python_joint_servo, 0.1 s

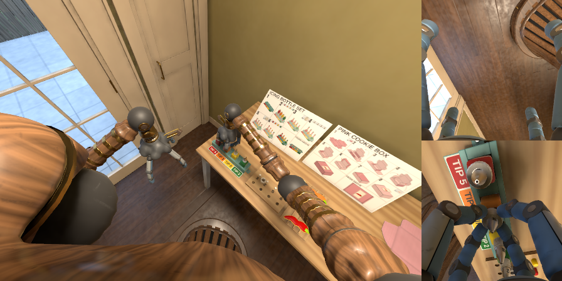R joints 5 36 -54 83 29 -104 139, 642 73 111, 0 0 -100, 4 -100 0, 28, tips 0 -23 179, 24 0 179, 0 25 179, -24 0 179. L joints -82 -52 77 147 58 -115 136, 365 341 268, -1 0 -100, 0 -100 0, 195, tips 0 110 179, 110 0 179, 0 -110 179, -110 0 179. Torso joints 523. Base. Camera 103 24 935, 53 16 -83, 29 -96 0
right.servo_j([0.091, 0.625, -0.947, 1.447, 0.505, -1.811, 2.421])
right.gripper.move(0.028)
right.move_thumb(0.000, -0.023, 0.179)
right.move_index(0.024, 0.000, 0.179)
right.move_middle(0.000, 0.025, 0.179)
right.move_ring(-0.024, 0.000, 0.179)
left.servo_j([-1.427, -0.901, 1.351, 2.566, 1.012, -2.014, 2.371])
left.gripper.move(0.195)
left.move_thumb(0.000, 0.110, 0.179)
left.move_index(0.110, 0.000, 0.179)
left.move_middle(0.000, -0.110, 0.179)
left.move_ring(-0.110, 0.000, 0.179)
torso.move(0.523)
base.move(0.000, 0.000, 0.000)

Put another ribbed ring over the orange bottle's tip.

right.servo_j([0.087, 0.626, -0.946, 1.442, 0.506, -1.809, 2.422])
right.gripper.move(0.029)
right.move_index(0.025, 0.000, 0.179)
right.move_middle(0.000, 0.026, 0.179)
right.move_ring(-0.024, 0.000, 0.178)
